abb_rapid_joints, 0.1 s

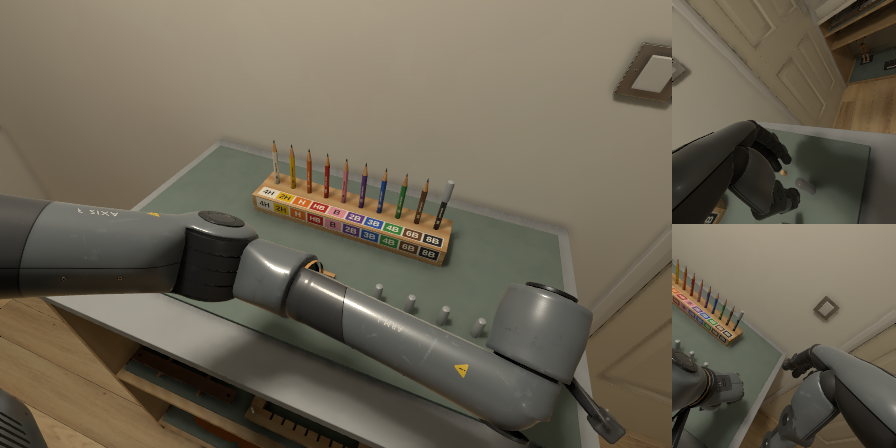R joints 51 92 -31 119 92 -66 22, 565 -279 332, 0 1 -100, 92 38 0, 96, tips 17 -13 122, 29 106 123, 6 107 125, -18 107 121. L joints 60 0 -66 73 18 -77 66, 575 -204 90, 5 4 -100, -97 26 -4, 32, tips 16 -23 123, 26 -71 125, 6 -71 125, -13 -40 66. Torso joints 644. Base. Camera 209 -131 562, 56 46 -69, 66 -75 4
T_ROB_R: MoveAbsJ [50.8,92.2,-31.4,118.6,91.8,-66.1,21.9], vmax, fine, tool0;
T_ROB_R: g_MoveTo 96.0;
T_ROB_R: Set_thumb [16.8,-12.7,121.9];
T_ROB_R: Set_index [29.1,106.0,123.5];
T_ROB_R: Set_middle [5.6,107.0,124.6];
T_ROB_R: Set_ring [-18.0,106.8,121.1];
T_ROB_L: MoveAbsJ [60.3,0.0,-66.3,73.3,18.1,-77.4,65.7], vmax, fine, tool0;
T_ROB_L: g_MoveTo 31.9;
T_ROB_L: Set_thumb [16.3,-22.5,123.4];
T_ROB_L: Set_index [25.7,-70.9,124.7];
T_ROB_L: Set_middle [5.6,-71.0,124.6];
T_ROB_L: Set_ring [-13.1,-40.2,66.5];
Set_torso [643.7];
Set_base [0.0,0.0,0.0];

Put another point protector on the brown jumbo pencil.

T_ROB_L: MoveAbsJ [60.2,-0.2,-66.4,73.2,18.0,-77.2,65.9], vmax, fine, tool0;
T_ROB_L: g_MoveTo 32.3;
T_ROB_L: Set_thumb [16.4,-22.7,123.4];
T_ROB_L: Set_index [25.7,-71.4,124.7];
T_ROB_L: Set_middle [5.6,-70.9,124.7];
T_ROB_L: Set_ring [-13.2,-40.2,66.6];
